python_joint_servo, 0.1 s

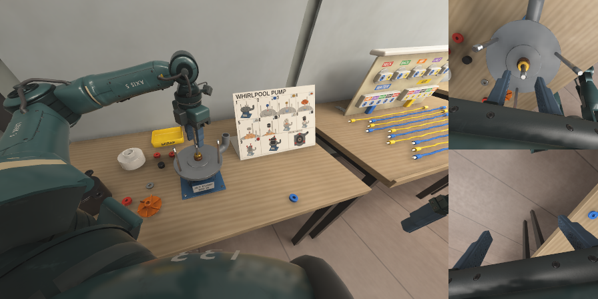R joints -28 132 25 119 -60 65 -138, 383 -279 205, 0 0 -100, 0 100 0, 110. L joints 96 68 -83 115 -83 101 33, 395 305 214, 0 1 -100, -26 -96 -1, 41. Torso joints 332. Base. Head 29 41. Camera 103 40 508, 66 36 -66, 48 -88 0
right.servo_j([-0.483, 2.310, 0.440, 2.081, -1.051, 1.143, -2.405])
right.gripper.move(0.110)
left.servo_j([1.674, 1.189, -1.441, 2.011, -1.441, 1.763, 0.569])
left.gripper.move(0.041)
torso.move(0.332)
base.move(0.000, 0.000, 0.000)
head.move(0.498, 0.720)

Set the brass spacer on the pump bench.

left.servo_j([1.612, 1.203, -1.466, 2.030, -1.497, 1.696, 0.563])
